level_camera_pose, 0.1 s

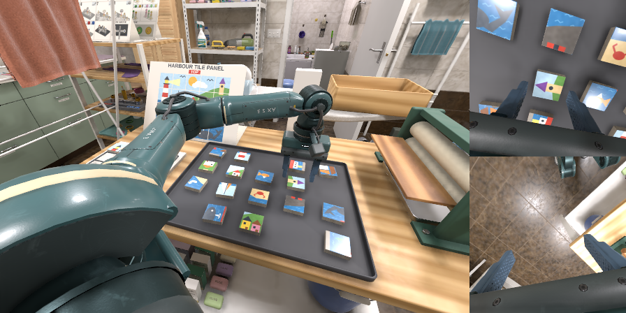R 486 99 -110, 0 100 0, -66 0 75, 110. L 179 353 433, 1 100 -1, -96 1 29, 62. Base. Head 49 34. Camera 1197, 0 56 83, 100 0 0
R622525223500600500434500575110 L545588358501600499404501529062 B500500500 E500500

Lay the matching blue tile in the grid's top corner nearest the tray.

L544590358501600499404501529062
